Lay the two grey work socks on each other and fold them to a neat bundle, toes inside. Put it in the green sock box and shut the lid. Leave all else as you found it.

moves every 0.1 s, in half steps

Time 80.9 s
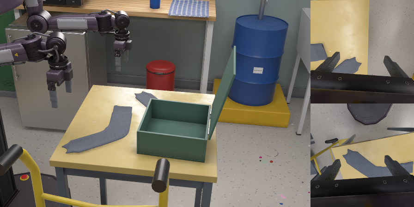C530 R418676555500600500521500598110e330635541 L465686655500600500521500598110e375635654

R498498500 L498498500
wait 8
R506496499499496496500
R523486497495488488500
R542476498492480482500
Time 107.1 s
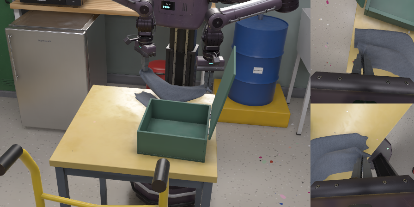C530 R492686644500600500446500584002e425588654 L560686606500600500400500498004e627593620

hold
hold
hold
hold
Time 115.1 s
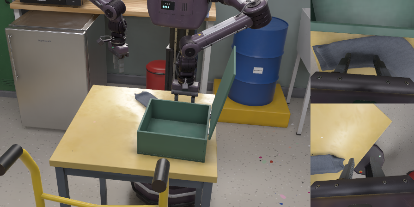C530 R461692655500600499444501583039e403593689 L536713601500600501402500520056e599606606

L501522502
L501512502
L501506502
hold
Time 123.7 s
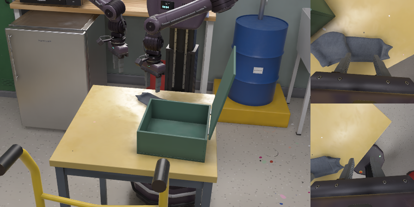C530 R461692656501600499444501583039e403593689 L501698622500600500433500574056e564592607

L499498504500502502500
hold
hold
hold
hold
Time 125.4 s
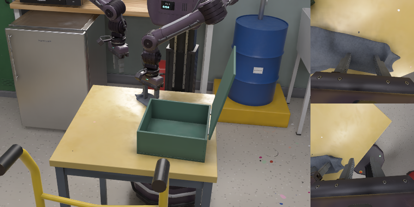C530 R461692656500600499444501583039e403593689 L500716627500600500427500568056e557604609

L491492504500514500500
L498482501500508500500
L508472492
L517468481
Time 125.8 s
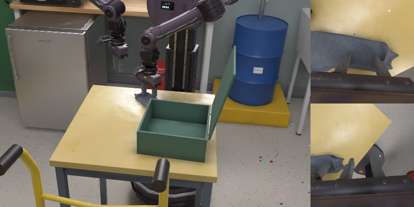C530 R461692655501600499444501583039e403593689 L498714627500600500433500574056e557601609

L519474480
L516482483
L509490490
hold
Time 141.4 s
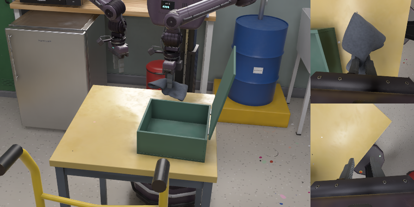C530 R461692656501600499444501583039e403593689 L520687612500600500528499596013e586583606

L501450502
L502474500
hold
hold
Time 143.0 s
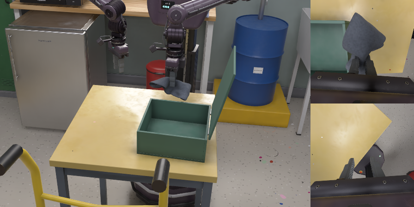C530 R461692655500600499444501583039e403593689 L523681596501600500524499597013e589580607

L515496395498490501500e496504499
L517500395498492501500e486508497
L517502397498494501500
L516512401498494500500
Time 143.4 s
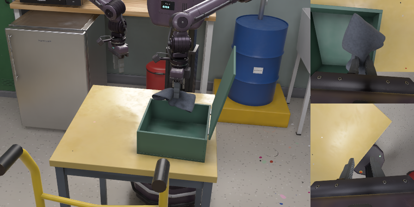C530 R461692655500600499444501583039e403593689 L526681572500600500518500598013e587581607

L516526407
L511544429
L507562454
L505576481e480566491
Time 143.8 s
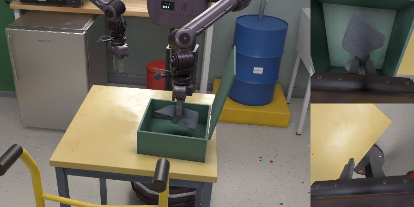C530 R461692655500600499444501583039e403593689 L528693558500600500518500598013e578589605

L503582497
L503576503
L503562505
L501548504
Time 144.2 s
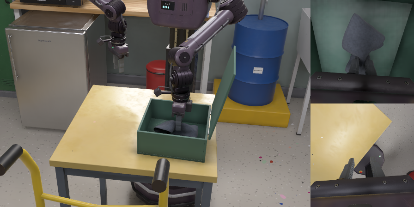C530 R461692655500600499444501583039e403593690 L528707558500600500518500598013e575601604

L501536502
L501522502
L501512502
hold
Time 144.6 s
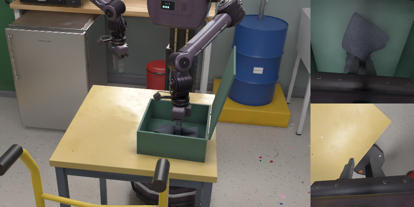C530 R461692656500600499444501583039e403593690 L528712557500600499518501598013e574604605

hold
hold
L502500500
hold
hold
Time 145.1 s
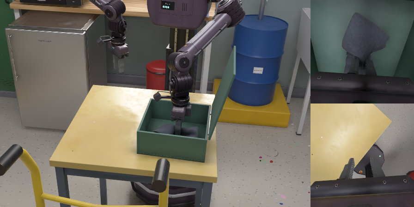C530 R461692656501600499444501583039e403593689 L528712557500600499518501598013e573604605

hold
hold
L501498502
hold
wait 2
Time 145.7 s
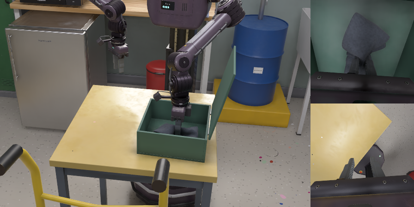C530 R461692655501600499444501583039e403593689 L528712557500600499518501598013e573604605

L501498502
hold
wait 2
L503500503500500500540
L503500503500500500540
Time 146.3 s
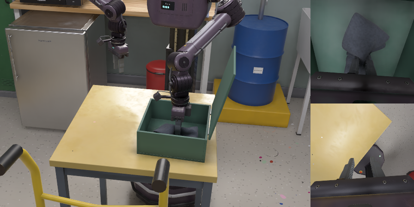C530 R461692655501600499444501583039e403593690 L528711557500600499518500598013e573604605

L501500502500500500540
L502500500500500500540
L504500501500500500536
hold
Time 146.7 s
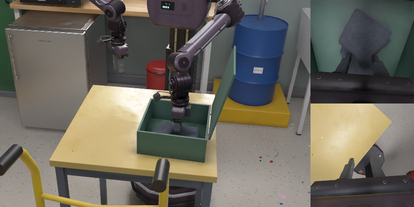C530 R461692655501600499444501583039e403593690 L527712557501600500518500598053e573604605

hold
hold
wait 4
L501498504500498502500
hold
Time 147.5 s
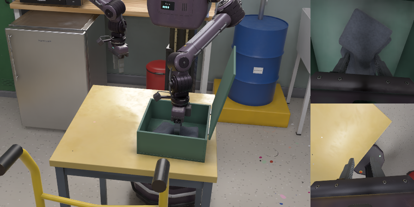C530 R461692655501600499444501583039e403593690 L527712557500600500517500599061e574604605

hold
L502494507
L503486511500502500503
L506468510
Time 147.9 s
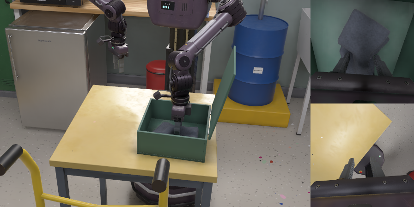C530 R461692655501600499444501583039e403593690 L528710558500600500518500598061e575603604

L504448507502500500506
L503430505
L503416503
L503412503
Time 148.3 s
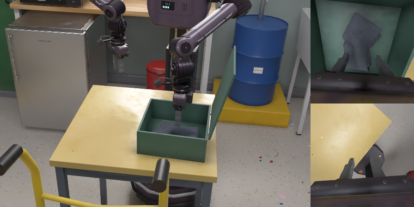C530 R461692655501600499444501583039e403593690 L528698559500600500518500598067e579594604

L501414502
L503430503
L503450503
L501474502
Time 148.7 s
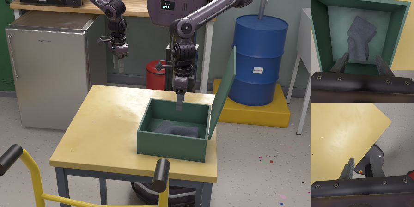C530 R461692656501600499444501583039e403593690 L528680559500600500518500598067e581585606

hold
hold
hold
hold
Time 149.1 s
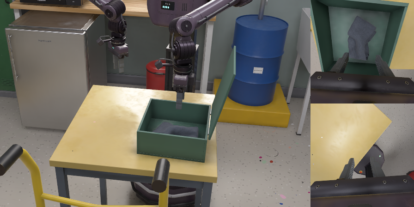C530 R461692655501600499444501583039e403593690 L528680559500600501518500598067e581585606

L502516500500500500463
L501538496500500500460
L502560492500500500460
L502574492
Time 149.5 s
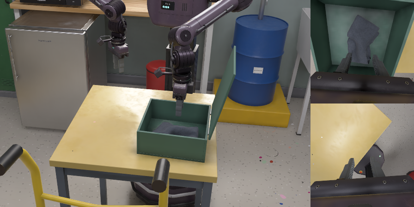C530 R461692655500600499444501583039e403593690 L528690557500600501518499598044e579590605

L501576494498500500465
L501570496
L502562499
L502556500
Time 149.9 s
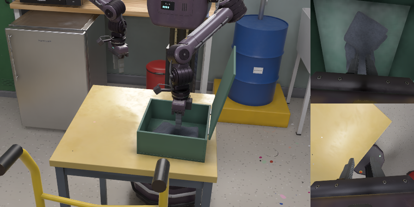C530 R461692655500600499444501583039e403593690 L528705556500600500518500598016e574600604

L501544502500500502500
L501532502e491538502
L504520501
L505514503
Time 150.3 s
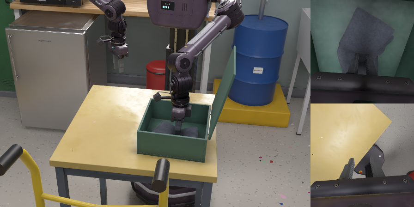C530 R461692655500600499444501583039e403593690 L527712556500600500518500598016e573606605

hold
hold
L503504503
hold
L503498503
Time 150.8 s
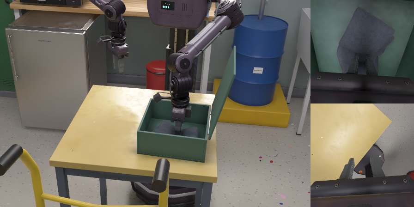C530 R461692656501600499444501583039e403593690 L527712556500600500518500598016e573607605

hold
hold
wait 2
L503498503
hold
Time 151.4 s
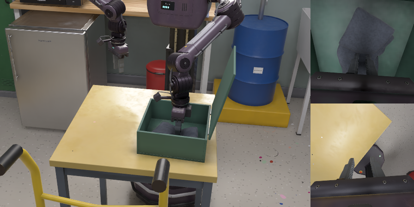C530 R461692656501600499444501583039e403593690 L527711556500600500518500598016e573606605

hold
hold
L501498502
hold
hold
hold
L503500503500500500532
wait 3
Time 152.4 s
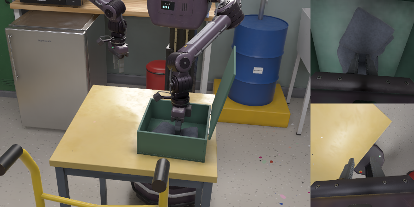C530 R461692655501600499444501583039e403593690 L527711556500600500518500598018e573606605

hold
hold
hold
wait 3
L503492503
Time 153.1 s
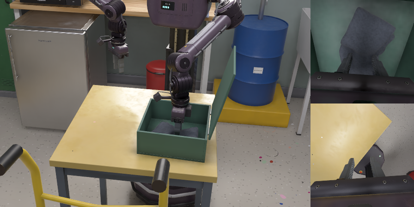C530 R461692655501600499444501583039e403593690 L527711556500600500518500598048e573606605

L503484505500500500508
L503464505
L501444502500500500515
L501428502
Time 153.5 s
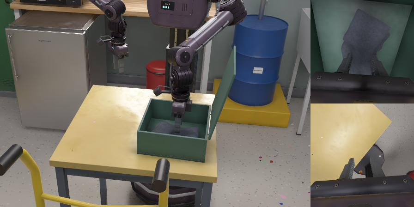C530 R461692655501600499444501583039e403593690 L527706556500600500518500598048e575601604

L503418503500500500518
L503414503
L503418503
L501432502
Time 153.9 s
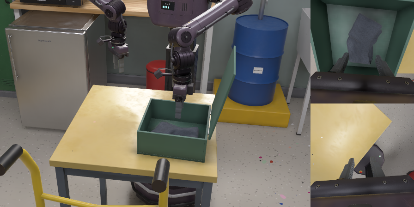C530 R461692656501600499444501583039e403593690 L528686556500600500518500598066e579591605

L501452502
L503476503
L503492503
hold
hold
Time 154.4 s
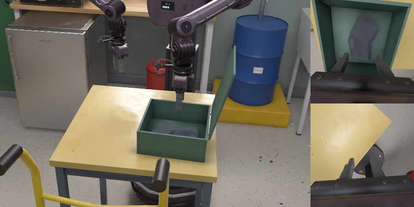C530 R461692655501600499444501583039e403593690 L527679556500600500518500598066e580587605

R514484493502508500505 L512498517
R527468484505516497508 L524496537
R544448472507524496500 L539496559
R557432460512532495511 L551496578
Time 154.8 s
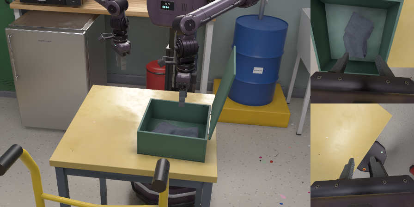C530 R464688653502600502451499587039e405589683 L531679562500600500518500598066e589585606

R564424456512536493500 L556496585
R567424454512538493505 L556494585
R567426454513540491500e542448455 L552496583
R567428452513540491503e545444459 L550496574
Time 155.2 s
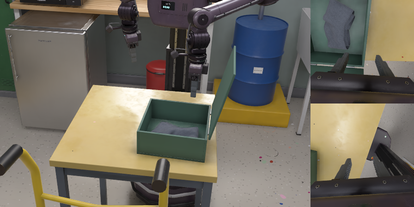C530 R480669641510599510480492598053e413580672 L544678582500600500518500598066e608584610

R566430450513540491500e542462461 L551496570
R569432451514540491504 L552496566500498500500
R570434449514542491500 L549496561
R570436447513542491503 L548498555
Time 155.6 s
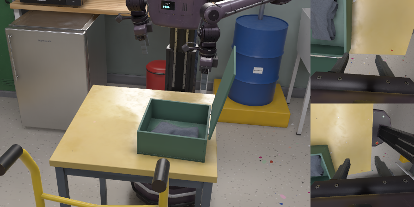C530 R496654630520597516511482598060e422573663 L555678596499600499517501599066e622585617

R572438448513544491500 L546498548
R575442446513544491503 L545496542
R575444444514546491500e548494462 L545496536
R576446442515546489500e550496465 L542498529e538504532
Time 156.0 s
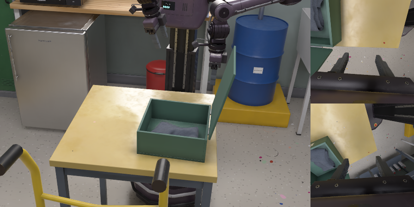C530 R512641617532593517541470586066e432572655 L565677605499600500517500599066e633588625

R576448440513546489500e548502464 L541498518
R576452440513548489500e552506463 L538498511
R579456439515550489500 L533498510
R579460439515550489500 L523498506
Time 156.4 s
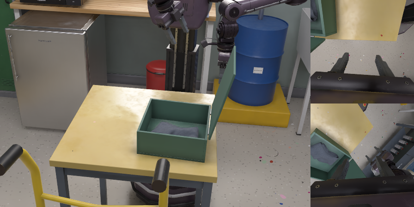C530 R530630603545588513566457562066e444572647 L574677608499600500517500599066e641589632

R581464437515550489500 L514498503
R581468435515550489500
R582472433513552489500
R580478433513552489500
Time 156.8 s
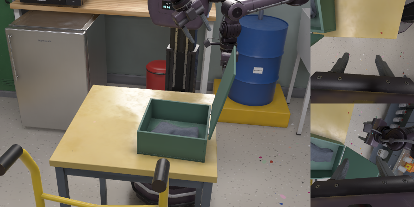C530 R546624590554584506579447531066e458575640 L576677608500600500517500599066e642590634

R580482433515552489500
R578486434515550489500
R562490449510538492500
R539494466505526495500
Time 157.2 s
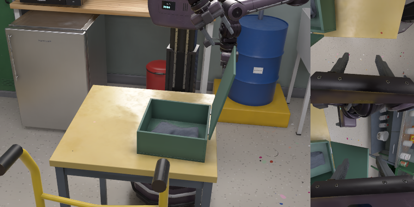C530 R565620574560579493579439492066e477578638 L576677608500600500517500599066e642590633

R516496485501514496500
R500496498
R495498503498502500500
hold
